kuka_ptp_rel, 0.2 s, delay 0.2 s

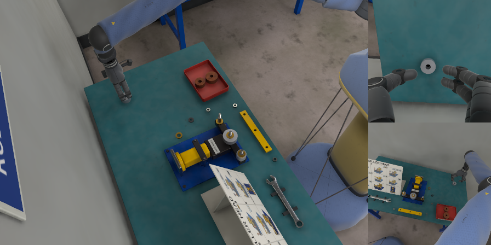R joints 99 36 -126 50 -71 25 11, 965 -562 79, -1 1 -100, -7 100 1, 53, tips 0 -39 163, 15 37 164, -15 37 164. Torso joints 750. Base. Camera 909 353 1182, -11 -50 -86, -93 35 -8

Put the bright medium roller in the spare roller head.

PTP_REL {A1 -0.09, A2 -0.13, A3 -0.07, A4 -0.26, A5 0.03, A6 0.12, A7 -0.09}
GRIP(53.2)
